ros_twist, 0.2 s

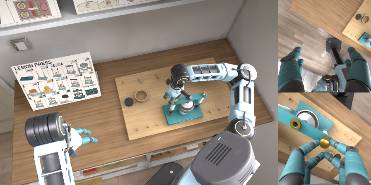R 393 -236 1088, 0 0 -100, -5 100 0, 18, tips 19 -16 130, 19 18 131, -19 4 127, -19 -5 127. L 412 260 1386, 0 0 -100, 0 -100 0, 112, tips 19 66 131, 19 -66 131, -19 -66 131, -19 66 131. Base. Camera 173 210 2047, 33 -32 -89, -69 -72 0

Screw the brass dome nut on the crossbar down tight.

right_twist: {linear: {x: 0.001, y: 0.001, z: -0.002}, angular: {x: 0.01, y: 0.00, z: -0.02}}
right_gripper: {position: 0.003}
right_thumb: {thumb_x: 0.001, thumb_y: -0.001, thumb_z: 0.005}
right_index: {index_x: -0.005, index_y: 0.000, index_z: 0.000}
right_middle: {middle_x: 0.000, middle_y: 0.000, middle_z: 0.000}
right_ring: {ring_x: 0.000, ring_y: 0.000, ring_z: 0.000}
left_twist: {linear: {x: 0.000, y: 0.000, z: 0.000}, angular: {x: 0.00, y: 0.00, z: 0.00}}
left_gripper: {position: 0.112}
left_thumb: {thumb_x: 0.000, thumb_y: 0.000, thumb_z: 0.000}
left_index: {index_x: 0.000, index_y: 0.000, index_z: 0.000}
left_middle: {middle_x: 0.000, middle_y: 0.000, middle_z: 0.000}
left_ring: {ring_x: 0.000, ring_y: 0.000, ring_z: 0.000}
cmd_vel: {linear: {x: 0.000, y: 0.000}, angular: {z: 0.00}}
